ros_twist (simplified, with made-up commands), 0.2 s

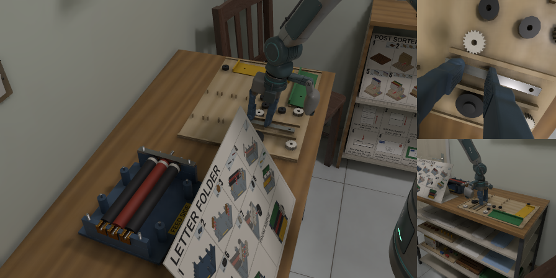R 564 -265 29, 13 0 -99, -99 2 -13, 35. Base. Camera 345 720 816, 29 -70 -65, -93 -36 -3

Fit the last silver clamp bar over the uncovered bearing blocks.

twist: {linear: {x: 0.053, y: -0.003, z: -0.001}, angular: {x: 0.00, y: 0.00, z: 0.00}}
gripper: {position: 0.035}
cmd_vel: {linear: {x: 0.000, y: 0.000}, angular: {z: 0.00}}
